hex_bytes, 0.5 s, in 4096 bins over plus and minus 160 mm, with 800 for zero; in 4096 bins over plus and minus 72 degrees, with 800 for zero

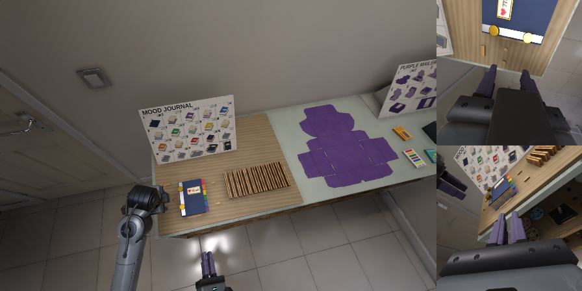R -46 819 -51, -21 26 94, 87 48 6, 13. L -223 745 141, -2 99 14, 18 14 -97, 50. Base. Head 0 62. Camera 1689, 0 88 47, 100 0 0

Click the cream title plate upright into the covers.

800800800800800800DCF6DA86A7CC8247FF802784800800800800800
